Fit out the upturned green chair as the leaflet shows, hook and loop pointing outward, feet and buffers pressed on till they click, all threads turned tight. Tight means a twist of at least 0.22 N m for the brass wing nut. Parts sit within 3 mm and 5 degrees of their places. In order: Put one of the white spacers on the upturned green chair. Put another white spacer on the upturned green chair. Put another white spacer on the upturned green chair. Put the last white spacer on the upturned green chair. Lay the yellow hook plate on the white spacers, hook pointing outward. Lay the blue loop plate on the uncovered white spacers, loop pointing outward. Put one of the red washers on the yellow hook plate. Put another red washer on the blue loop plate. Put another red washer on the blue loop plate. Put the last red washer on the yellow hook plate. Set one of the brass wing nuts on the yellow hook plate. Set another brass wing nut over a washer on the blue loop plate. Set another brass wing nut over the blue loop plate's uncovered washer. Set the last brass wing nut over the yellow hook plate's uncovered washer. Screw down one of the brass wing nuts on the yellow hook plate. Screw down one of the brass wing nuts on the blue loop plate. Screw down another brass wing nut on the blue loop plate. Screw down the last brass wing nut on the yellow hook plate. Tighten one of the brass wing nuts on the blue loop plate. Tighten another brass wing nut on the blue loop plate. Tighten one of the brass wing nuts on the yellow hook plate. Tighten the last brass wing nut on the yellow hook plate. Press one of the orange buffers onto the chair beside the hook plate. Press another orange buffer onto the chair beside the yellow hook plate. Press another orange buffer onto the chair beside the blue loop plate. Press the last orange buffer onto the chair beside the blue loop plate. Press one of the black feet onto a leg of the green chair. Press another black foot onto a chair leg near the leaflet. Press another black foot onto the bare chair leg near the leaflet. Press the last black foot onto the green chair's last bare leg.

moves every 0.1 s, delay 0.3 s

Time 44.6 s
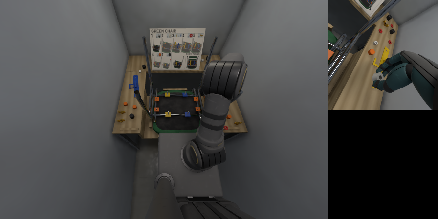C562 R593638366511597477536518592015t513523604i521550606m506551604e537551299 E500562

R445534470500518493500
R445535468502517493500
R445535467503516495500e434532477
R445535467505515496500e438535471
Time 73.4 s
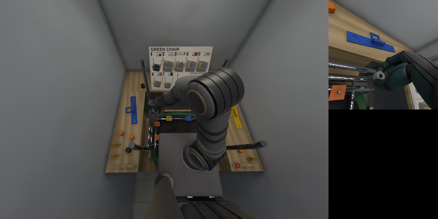C562 R481658335503600497415504553014t513526604i521552605m506552605e522544286 E500562

R542534500497490502500
R527531500498493501500
R514521500
R506511500500498500500
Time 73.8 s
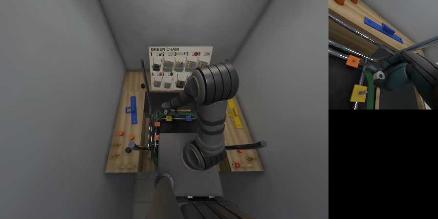C562 R506672330502600492408505540014t513526604i521552605m506552605e531553290 E500562

hold
hold
hold
hold
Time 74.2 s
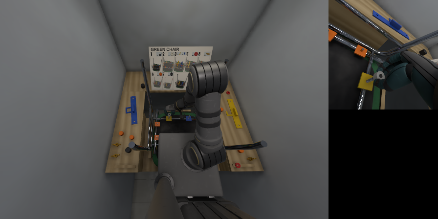C562 R511679329501600491406504535014t513526604i521552605m506552605e531558299 E500562

R500502500501500500500
R500504499502500501500
R500504499
R500504499502500501500
R500504500
R500505500
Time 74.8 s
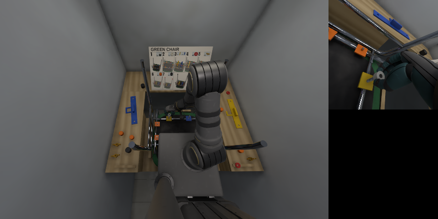C562 R511679329501600493406504535014t513526604i521552605m506552605e531559299 E500562

R500505500
R500506500
hold
hold
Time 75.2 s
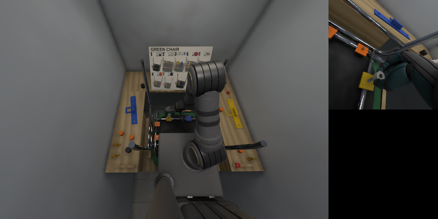C562 R511681329500600494406502535014t513526604i521552605m506552605e531560300 E500562

hold
hold
R501507500
R501514500
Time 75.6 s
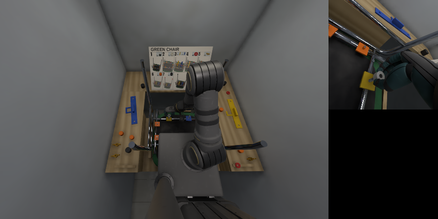C562 R511682329500600494406502535014t513526604i521552605m506552605e531561302 E500562

R501520499
R500522499
R500517499
R500512500t501510497i499495498m499494498
Rt500503499i500498499m500498499
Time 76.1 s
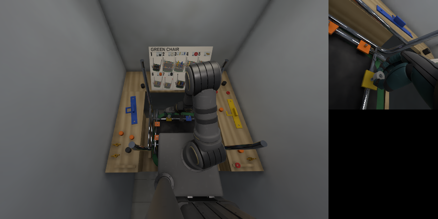C562 R511686329500600494406502535014t513526604i521552605m506552605e530563304 E500562

Rt500499500i500501500m500501500
Rt500499500i500501500m500502500
Rt500499500i500502500m500502500
Rt500498500i500503500m500503500
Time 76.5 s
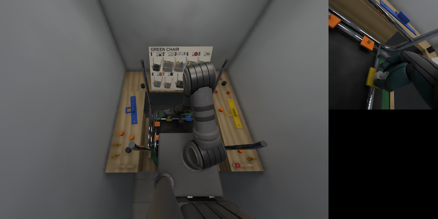C562 R511690329500600494406502535015t513525604i521552605m505552605e529567308 E500562

Rt500494500i500506500m500507500
Rt500492500i499508500m500511500
Rt500494500m500511500
Rm500508500
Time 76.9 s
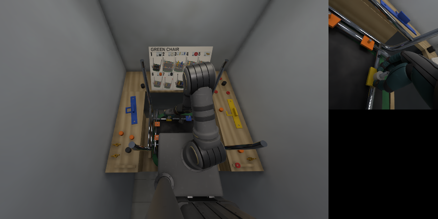C562 R511690329500600494406502535019t513523604i521555605m505554605e529567308 E500562

Rm500505500
hold
Rm500501500
Rm500497500
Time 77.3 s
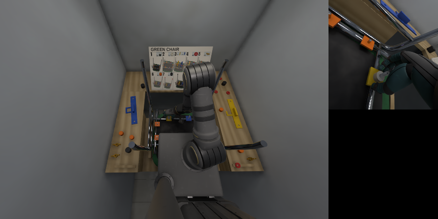C562 R511690329500600494406502535035t513516604i520562605m505565605e529567308 E500562

Rm500496500
Rm500496500
Rm500496500
Rm500496500
Rm500495500
R501498500
R502489503
R504477507502502500500m500495499
R508462515505504500500m500499499
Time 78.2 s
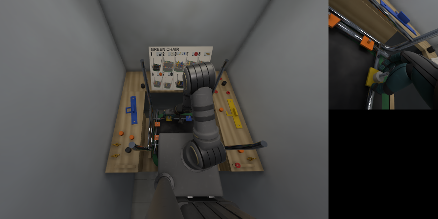C562 R505685334500600494406502535035t513516604i520563605m506565606e523562313 E500562

R514452521508507499500m500501500
R520446528512510499500m500502500
R524444532514512498500
R527444535516513498500
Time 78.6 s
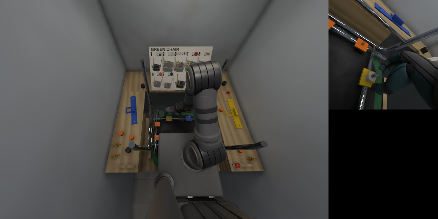C562 R512683332500600497407501537033t513516604i520563605m506561605e531563304 E500562

R529445537517514497500
R531446537518514496500
R531446537518514495500
R531446536519514494500
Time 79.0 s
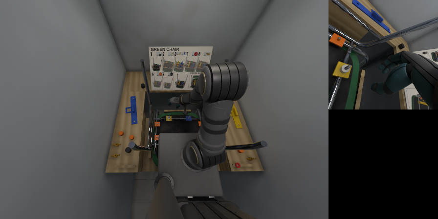C562 R519666342503599512412497548034t513516604i520563605m506562605e536552291 E500562

R532445536519513493500
R532444534520512492500
R533444533520512491500
R533444531520511491500
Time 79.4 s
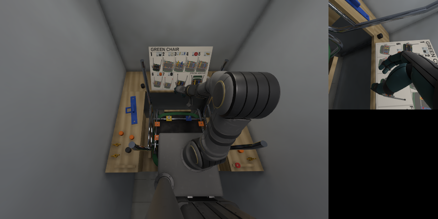C562 R529648354511595530420490560034t513516604i520563605m506562605e540547278 E500562

R533444531519510490500
R534444530519509490500
R535444531519509490500
R535446532519509490500
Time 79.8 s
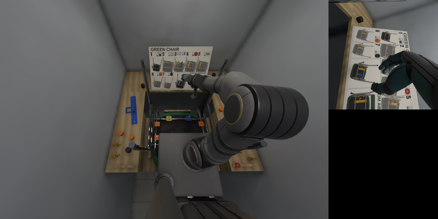C562 R539631366524584548427483566034t513516604i520563605m506562605e543545268 E500562

R535447534519509490500
R536448536518509490500
R536449537517510491500
R537450539517510491500
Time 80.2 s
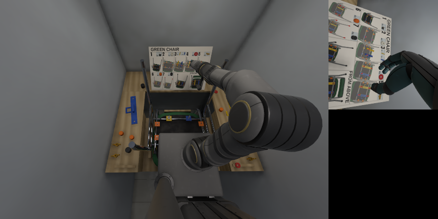C562 R550613376538570561432477569034t513516604i520563605m506562605e544545264 E500562

R537452540517510491500
R536454540517511491500
R534457538517511491500
R527466531515510491500
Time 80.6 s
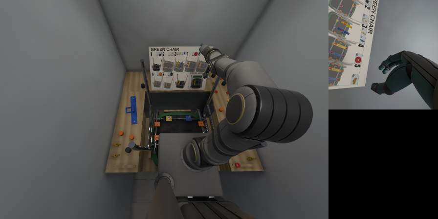C562 R562596388550554568436470571034t513516604i520563605m506562605e544545267 E500562

R520476522512508493500
R511486513507505495500
R506493506504503497500
hold
